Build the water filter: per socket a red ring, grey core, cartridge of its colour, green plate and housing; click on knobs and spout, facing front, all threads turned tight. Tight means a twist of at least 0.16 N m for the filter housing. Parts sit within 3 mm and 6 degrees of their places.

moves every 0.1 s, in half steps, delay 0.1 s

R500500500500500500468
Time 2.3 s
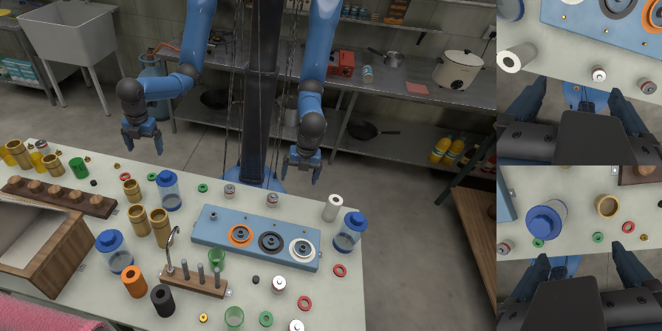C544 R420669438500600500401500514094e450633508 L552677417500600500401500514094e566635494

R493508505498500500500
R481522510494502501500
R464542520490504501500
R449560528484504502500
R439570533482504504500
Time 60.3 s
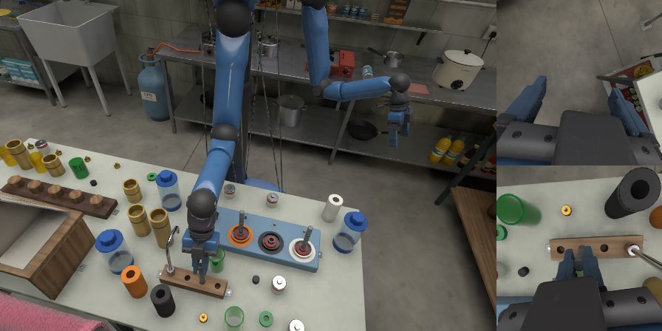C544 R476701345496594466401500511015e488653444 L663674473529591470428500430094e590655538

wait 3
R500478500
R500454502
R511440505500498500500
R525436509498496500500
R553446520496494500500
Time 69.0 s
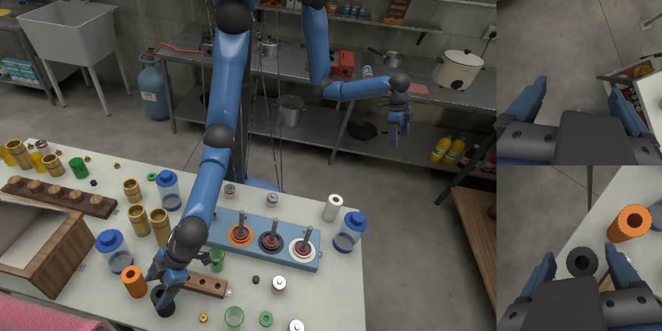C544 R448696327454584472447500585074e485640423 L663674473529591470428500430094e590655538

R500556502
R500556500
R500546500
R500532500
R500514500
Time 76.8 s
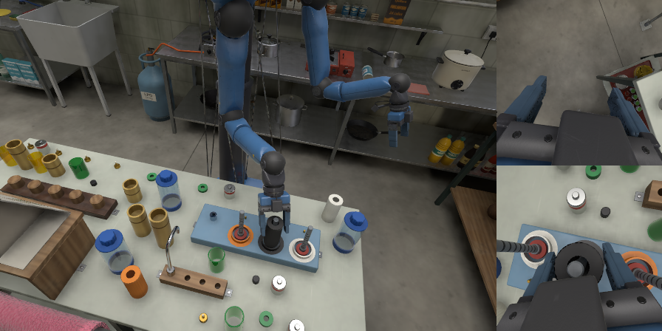C544 R533700378509584446401501485068e492660481 L663674473529591470428500430094e590655538

R500430500
R494416499500500500506
R475424489500502500500
R449444480502504500500
R424462469
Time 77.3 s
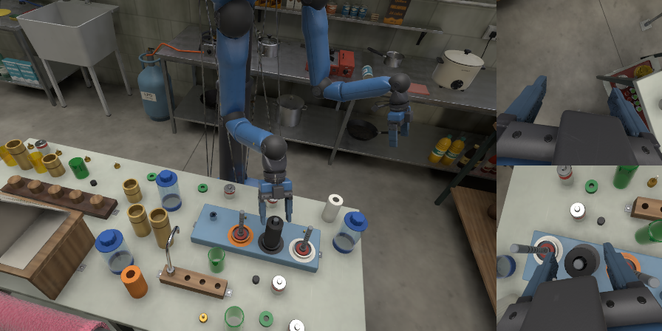C544 R530682377509584446401501485074e494660478 L663675474529591470428500430094e590655538

R407472462502504502500
R399484461506510501500
R399490461508514499500
R397496462508514501500
R397498462508514501500
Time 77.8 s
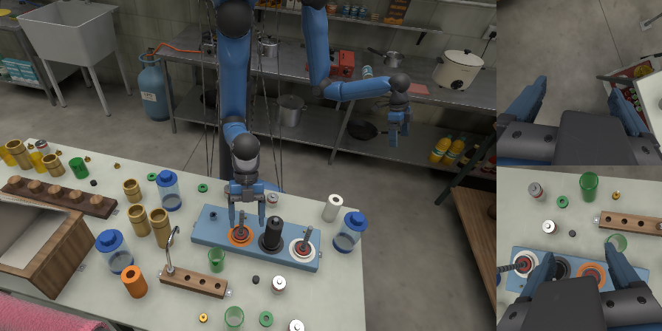C544 R503675367505586450400502493074e494659466 L663674473529591470428500430094e590655538

R397500462508516501500
R397500464508514501500
R397500464508514501500
R397502462506514501500
R397508464506514501500
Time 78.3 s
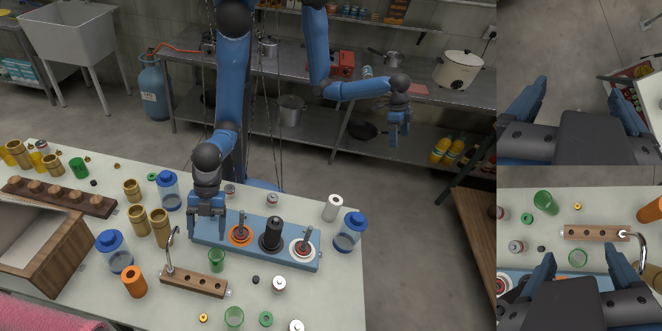C544 R477675357499590456400502505074e489656454 L663674473529591470428500430094e590655538

R397514466508514501500
R400522467508516501500
R402532469508518499500
R406544471508518499500
R408552474508518499500
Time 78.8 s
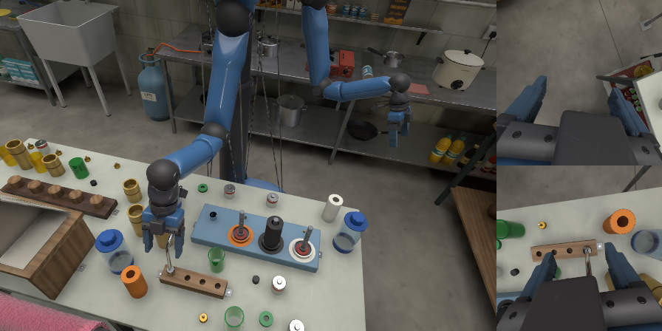C544 R449680347494593464402501519074e479650440 L663674473529591470428500430094e590655538

R415556478506518499500
R425556480506516499500
R444546486504512502500
R463532490502510502500
R483516496
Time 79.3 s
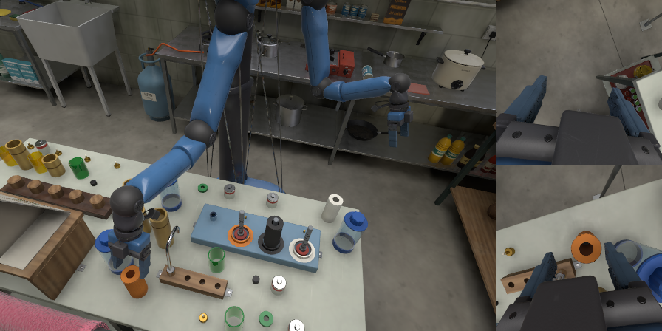C544 R428695341490595471406500534074e469642430 L663674473529591470428500430094e590655538

R496504498500502500500
hold
hold
R502520500
R502544500
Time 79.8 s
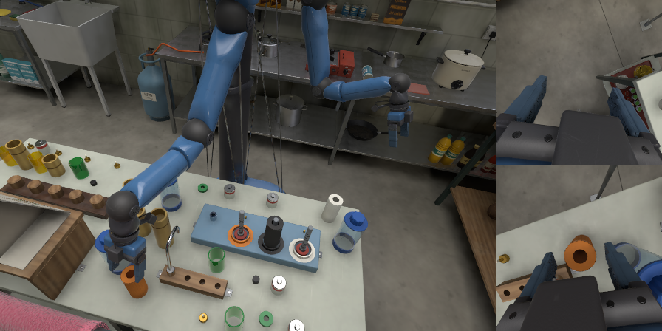C544 R425697341489595472407500536074e468640429 L663674474529591470428500430094e590655538

R502556500
R500556500
R500546500
R500530500
R500514502
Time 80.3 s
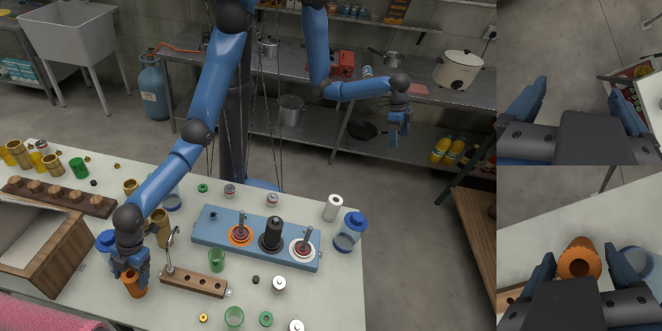C544 R426710341489595472407500536074e467639427 L663674473529591470428500430094e590655538

R500504502
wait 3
R500500500500500500460
R500500500500500500460
R500498500500500500460
hold
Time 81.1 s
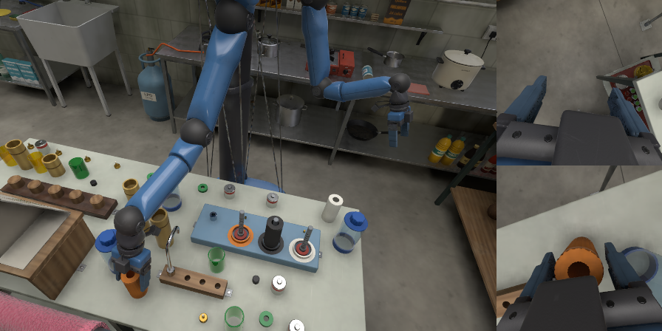C544 R426712341489595472407500536068e467639427 L663674473529591470428500430094e590655538

R500500502500500500460
R500500502500500500490
R500500500500500500490
R500500500500500500490
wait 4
R500496500 L500494500
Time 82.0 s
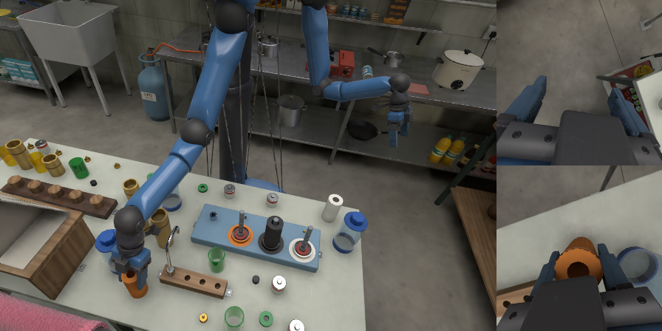C544 R426712341489595472407500536054e467639427 L663674473529591470428500430094e590655538

R500482500e500482498 L500482500e500482500
R500464500e500462498 L500464500e500464500
R500450500e500454498 L500454502e500454500
R500446502e500458500 L500450502e502456500
R500448502e500458500 L500452502e502458498
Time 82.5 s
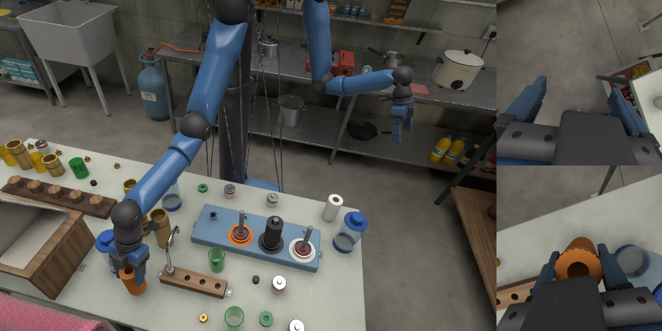C544 R426704341489595472407500536054e467633427 L663666473529591470428500430094e591648538

R500460502e500456498 L500462502e498460502
R500478500e498466496 L500480500e496470502
L500494500
hold
hold
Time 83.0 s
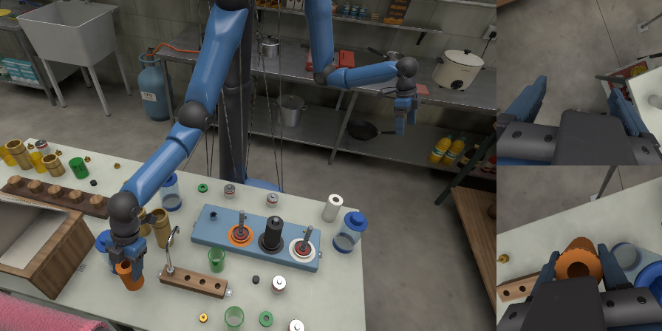C544 R426697341489595472407500536054e467624427 L663660473529591470428500430094e590639538

hold
hold
R520486500500498500500
R542474495500496500500
R566462492500494500500
R584452492500494500500
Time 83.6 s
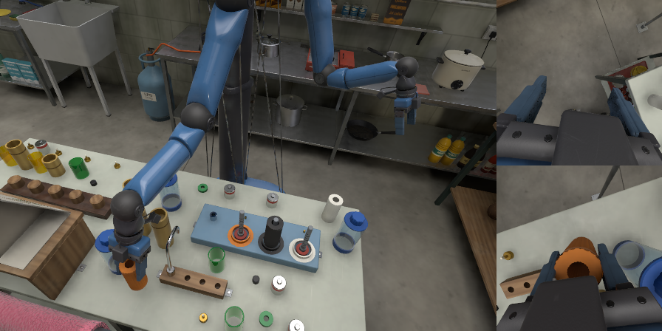C544 R430695340490595471406500535054e470626429 L663659473529591470428500430094e590640538

R594446493498494500500
R596444497498492500500
R598446509500490500500
R595448521500492500500
R589452536500492500500
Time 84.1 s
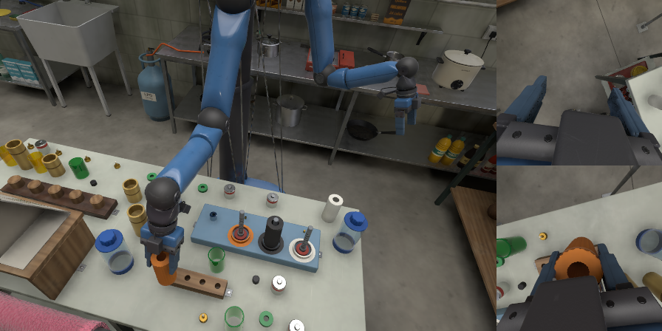C544 R458680340491595470404500527054e483633436 L663660473529591470428500430094e590640538

R584456551500492500500
R580460565502492500500
R575466576502492498500
R572470580502492498500
R570474583502492500500
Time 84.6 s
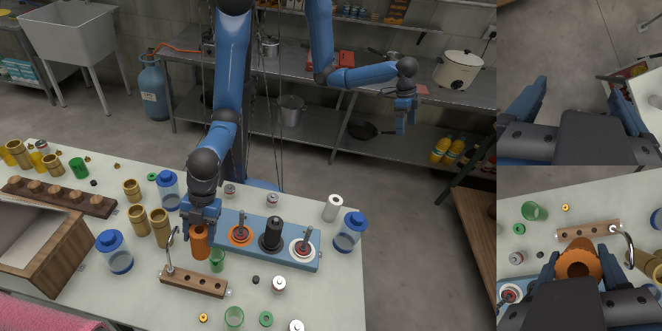C544 R478669355493595470402500521054e490639448 L663659473529591470428500430094e590640538

R570476583500492500500
R572478582500492500500
R569480579502492500500
R565484575502492500500
R549490559500494498500
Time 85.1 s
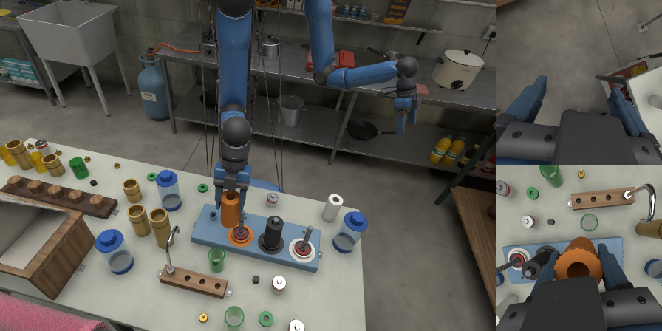C544 R497663377495595470401500514054e494644466 L663659473529591470428500430094e590640538

R533494540500496498500
R516496520
hold
hold
R500516498
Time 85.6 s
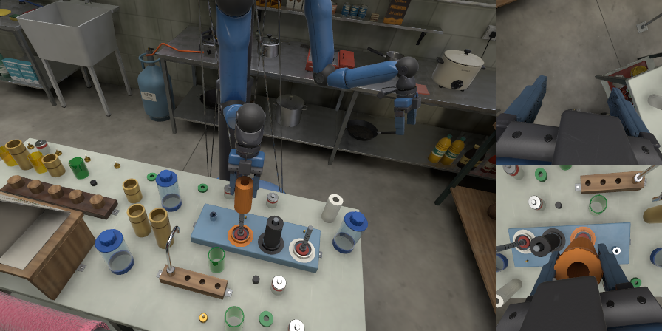C544 R505661386497595469401500511054e494645473 L663659473529591470428500430094e590640538

R500532498
R500538500
R500540500
R498554500
R498568500
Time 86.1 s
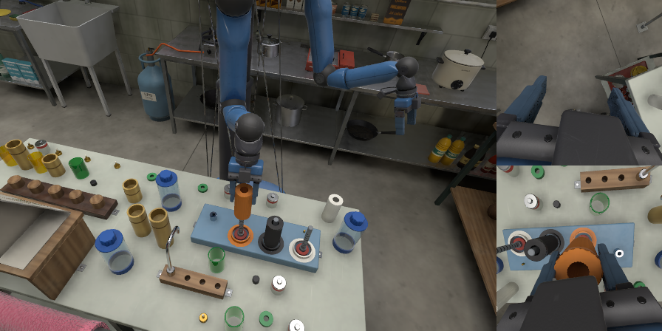C544 R505670386497595469401500511054e494645476 L663659473529591470428500430094e590640538

R500582502
R500590502
R500578502
R500560502
R500538500
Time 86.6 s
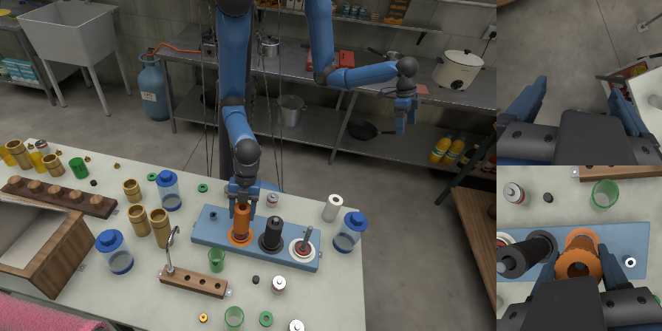C544 R505692386497595470401500511054e493645482 L663659473529591470428500430094e590640538

R500522500
R500518500
R500520504
R499522506
hold
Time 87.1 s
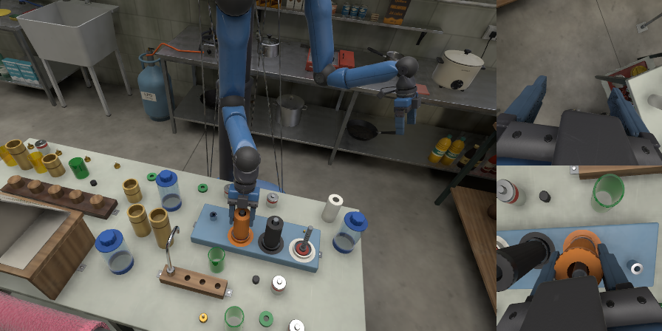C544 R505697385497595468401500511054e492645482 L663659474529591470428500430094e590639538

hold
hold
R501510506
R501496506
R500484504
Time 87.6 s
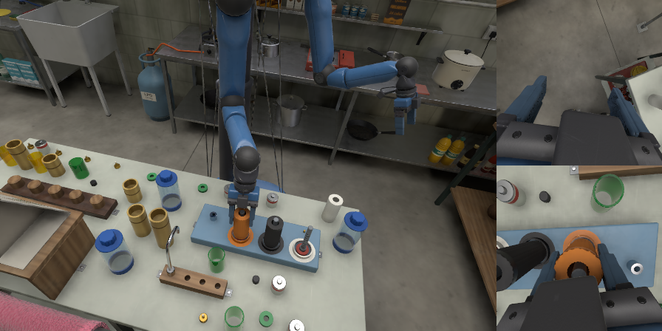C544 R505697386497595468401500511054e492645483 L663660474529591470428500430094e590640538

R500474500
R500480502
hold
hold
hold
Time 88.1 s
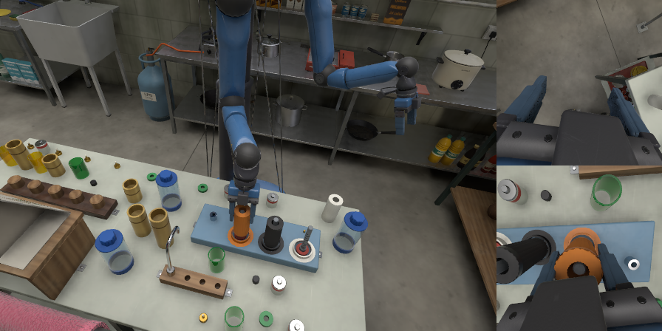C544 R505694386497595469401500511054e492645483 L663659474529591470428500430094e591640538

R500510498
R498520496
R498516498
R500508500
R500504500
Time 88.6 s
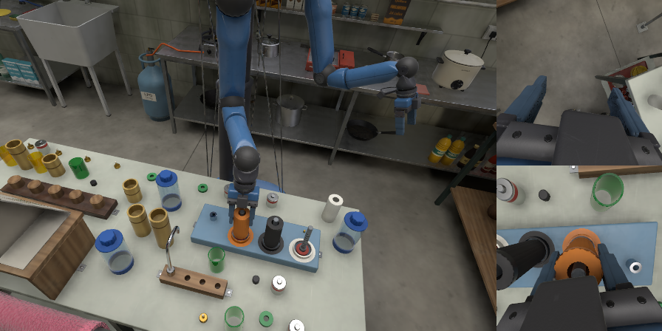C544 R505697386497595469401500511054e493645482 L663659473529591470428500430094e591640538

R500502498
R502502498
R504502500
R504502504
R503502506
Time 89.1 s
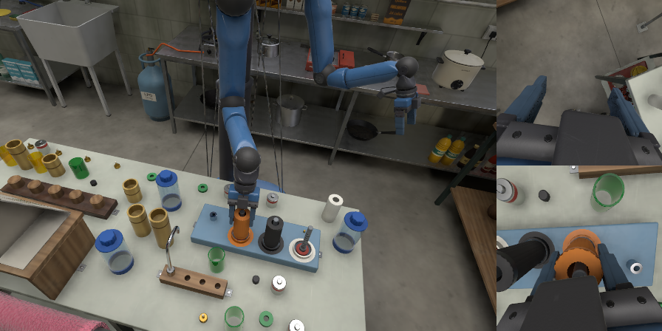C544 R505697385496595469401500511054e493645482 L663659474529591470428500430094e590640538

R501502508
R497502506
R494502503
R494504501
R495500494
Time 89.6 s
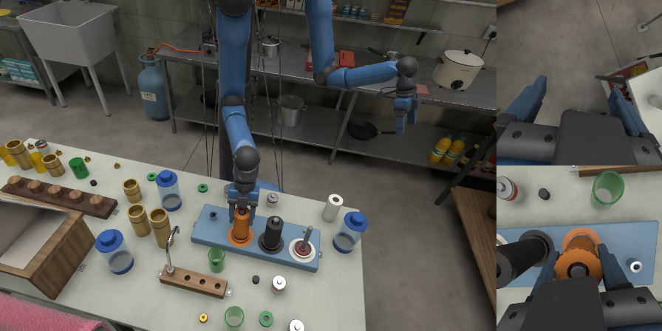C544 R505698386497595469401500511054e492645483 L663659474529591470428500430094e590640538

R497498494
R502496496
R504496496
R502498500
R500500504
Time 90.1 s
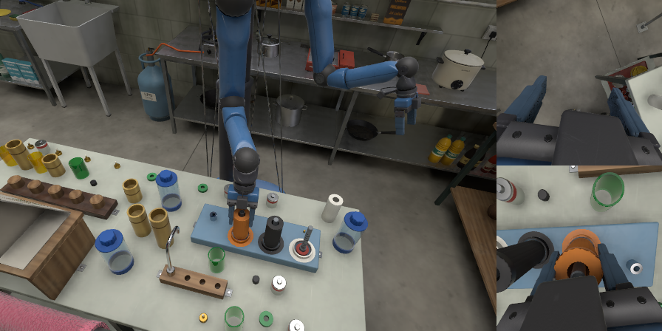C544 R505698385497595470401500511054e493645482 L663659473529591470428500430094e591640538

R500502504
R500504502
R500508502
R500510500
R500508500
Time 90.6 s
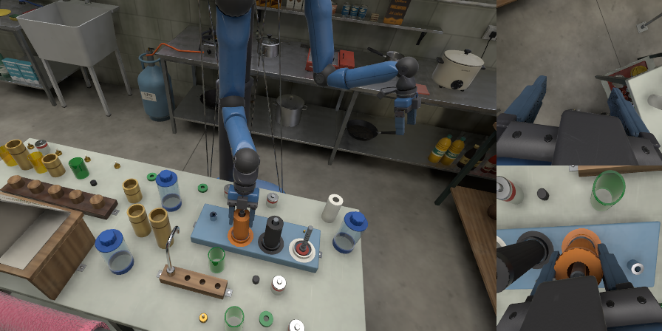C544 R505699386497595469401500511054e492645482 L663659473529591470428500430094e590640538

hold
hold
R500502502500500500514
hold
R500502500
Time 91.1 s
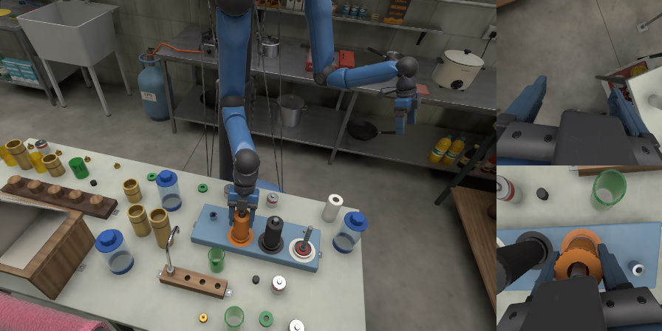C544 R505700386497595469401500511054e492645483 L663659474529591470428500430094e590640538

hold
hold
hold
hold
hold
R500476500
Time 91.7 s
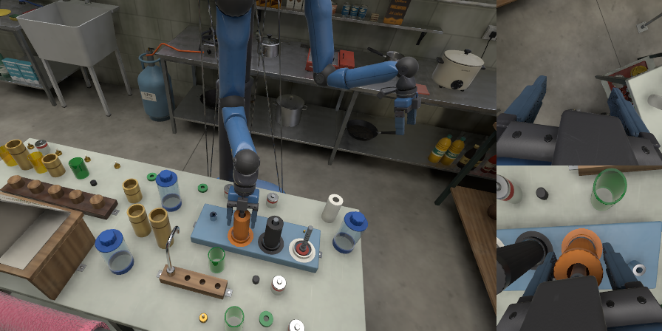C544 R505700386497595469401500511068e492645483 L663659474529591470428500430094e590640538

R500452500
R500428500
R504416502500500500506
R523432507500496500500
R544458515500492500500
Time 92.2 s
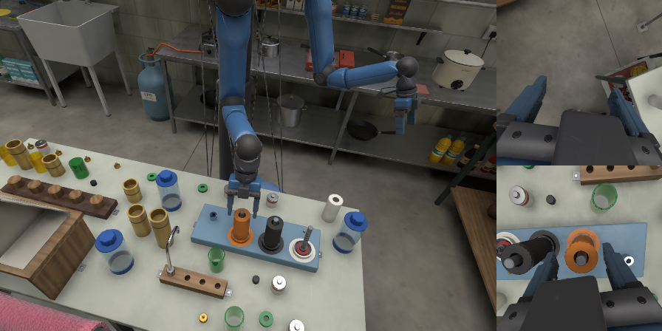C544 R506684386497595469401500510068e493645481 L663659473529591470428500430094e590640538

R571480524500486500500
R592496530500482500500
R602504532500478500500
R605506534500476500500
R607508536500476498500
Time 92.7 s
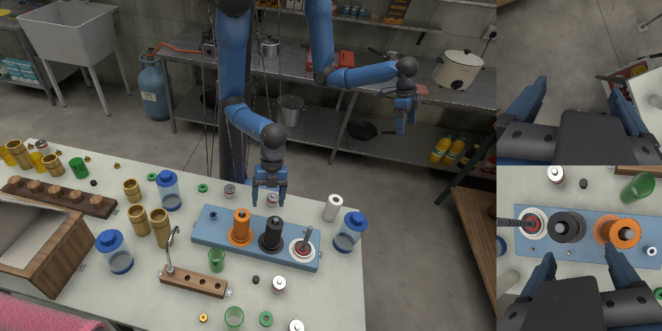C544 R528681393502595468400500494074e492645481 L663659474529591470428500430094e590640538

R609510536500478498500
R609510534498478498500
R609510534498476498500
R607516534500476498500
R607522534500478498500
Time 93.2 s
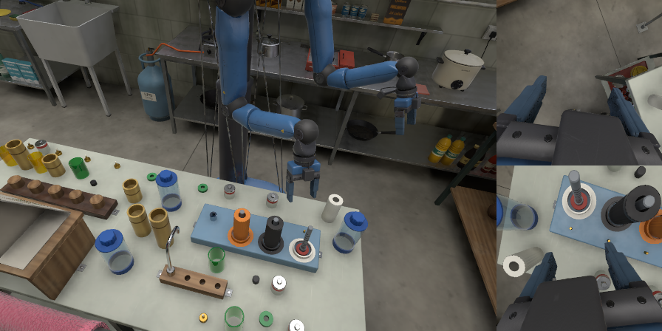C544 R558683403509594468404500473074e495645477 L663659473529591470428500430094e590640538

R607528534500478500500
R602534532500478500500
R598540531500478498500
R590542530500478498500
R569534522500484498500
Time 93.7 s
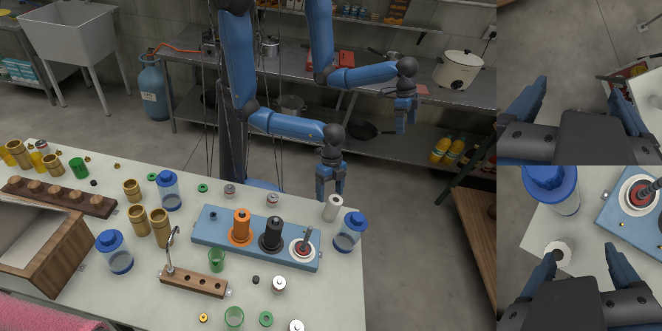C544 R585692412515594470411499454074e507643471 L663659473529591470428500430094e590640538

R546524515500490498500
R523514507500494498500
hold
hold
hold
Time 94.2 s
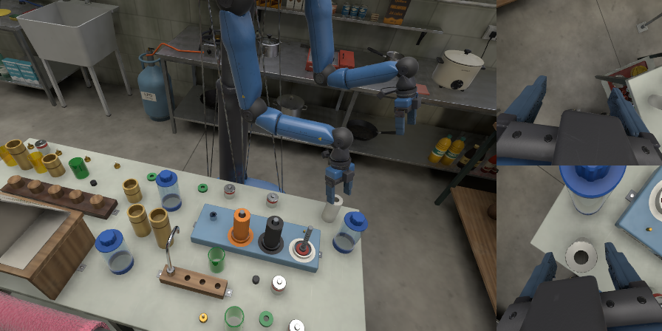C544 R594697415518594471415500448074e512642469 L663659474529591470428500430094e590640538

R498520500
R500542500
R500556500
R500556500
R498546500
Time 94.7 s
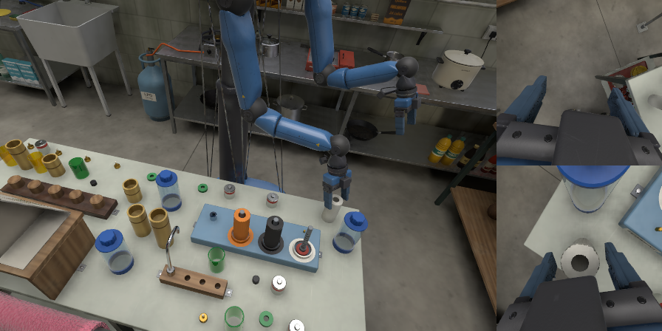C544 R594708415518594471415500448074e513642469 L663659474529591470428500430094e590640538

R500532500
R500516502
hold
hold
hold
hold
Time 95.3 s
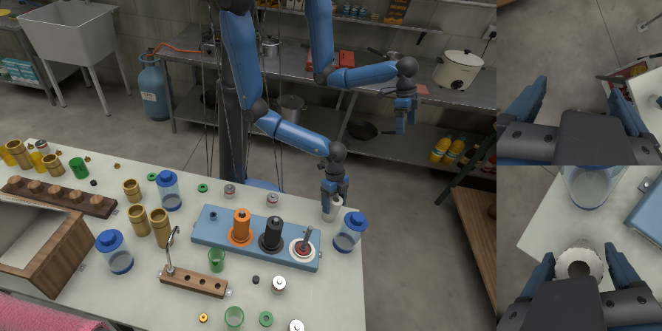C544 R594712415518594471415500448074e513642469 L663659474529591470428500430094e590640538

R498500500500500500460
R498500500500500500460
R500498500500500500460
R500498500500500500460
R500498500500500500460
R500500500500500500490
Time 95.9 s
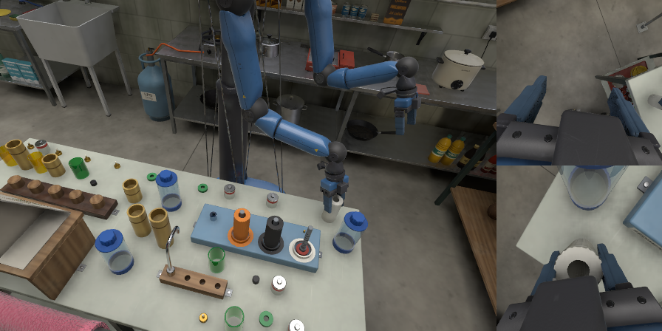C544 R594712415518594471415500448053e513642469 L663659473529591470428500430094e590640538

R500500500500500500490
R500498500500500500490
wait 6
R498480498
R495456494
R484436480500504500500
R472422465500508500500
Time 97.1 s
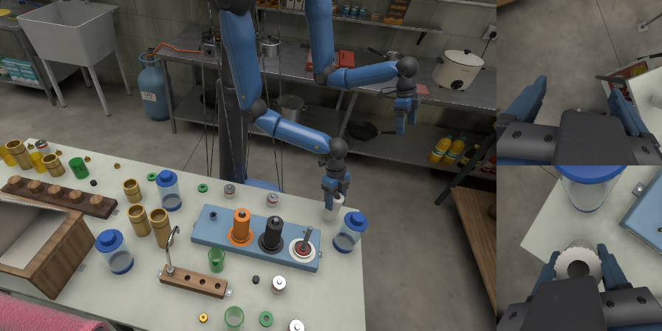C544 R593706414518594471414500448053e512642469 L663659473529591470428500430094e590640538

R462416454500510500500
R458418449500510500500
R455420445500512500500
R455418445500512500500
R455420445500512502500
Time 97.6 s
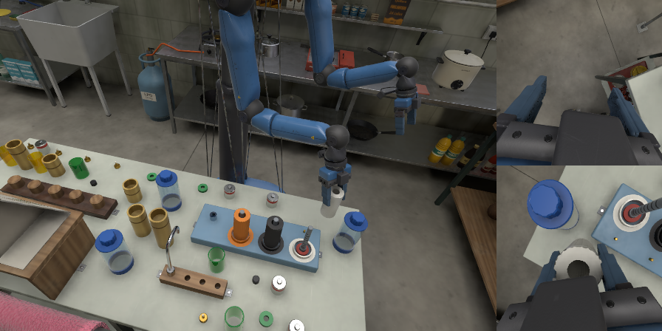C544 R581681399515594469409501458053e510642466 L663659473529591470428500430094e590640538

R455422441498512502500
R450430437498510500500
R446440432500510500500
R442456430500510502500
R442470432500510502500
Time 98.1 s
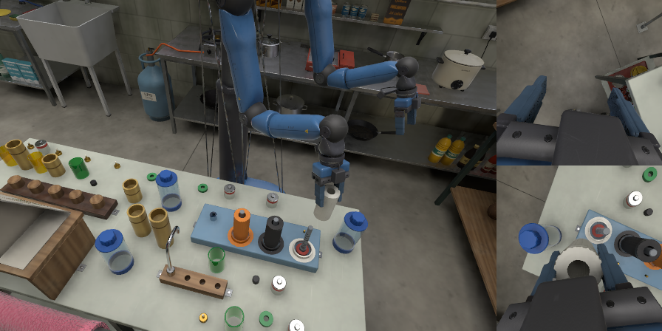C544 R568665384512594468406501466053e512640459 L663659474529591470428500430094e590640538

R454484447500510500500
R468490463
R482496484498504500500
hold
hold
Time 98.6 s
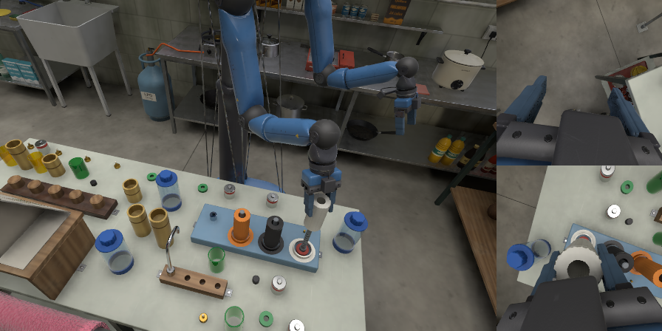C544 R559662373510594467404500472053e512639452 L663659473529591470428500430094e590640538

hold
R500514500
R500530500500500502500
R498540500
R498544502
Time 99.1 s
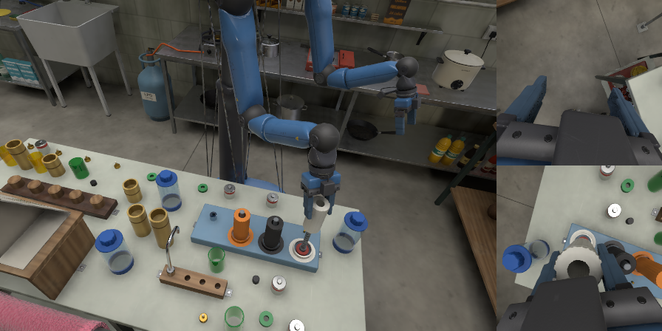C544 R559667373509594467404499472053e511639454 L663659473529591470428500430094e590640538

R500556502
R500570502
R500584502
R500590500
R500576500
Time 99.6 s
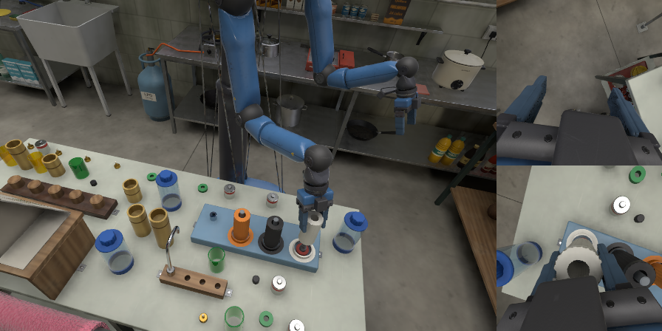C544 R559688373509594467404499472053e508641457 L663659474529591470428500430094e590640538

R498558502
R498538502
R500524500
R500518500
R500518500
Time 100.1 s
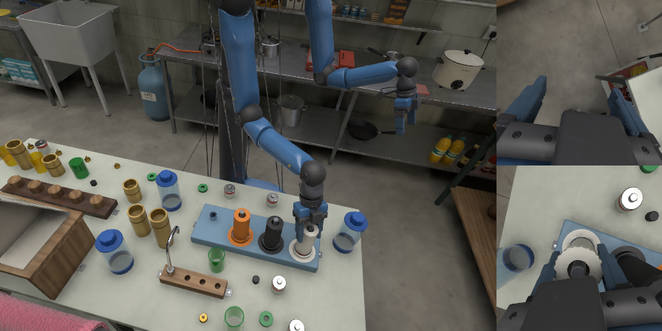C544 R559698373509594467404499472053e508641458 L663659473529591470428500430094e590640538

hold
R500502500
hold
hold
R500500502500500500515
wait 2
